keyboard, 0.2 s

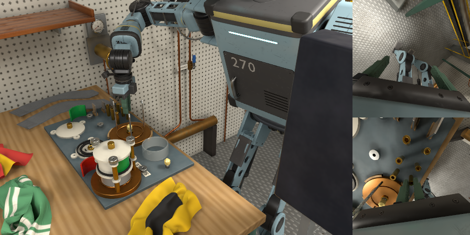R -210 627 1133, 0 100 0, 27 0 96, 13. L 369 779 803, -26 95 15, -88 -30 37, 110. Base. Camera 1487, -1 51 86, 100 3 0

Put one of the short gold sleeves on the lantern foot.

R> r27 s1 x4
